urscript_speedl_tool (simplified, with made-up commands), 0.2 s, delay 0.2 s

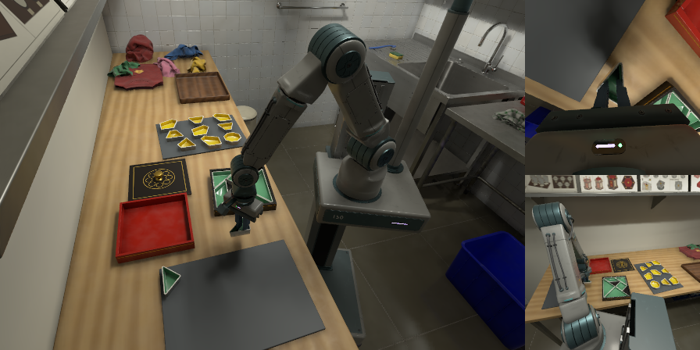R -18 717 599, 0 100 0, -85 0 53, 13. Base. Camera 802, 4 64 76, 100 -6 0

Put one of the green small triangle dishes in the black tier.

speedl(in_tool([-0.199, 0.211, 0.001, -0.03, -0.03, 0.69]), a=5)
rq_move(213)
set_base([0.000, 0.000, 0.00])
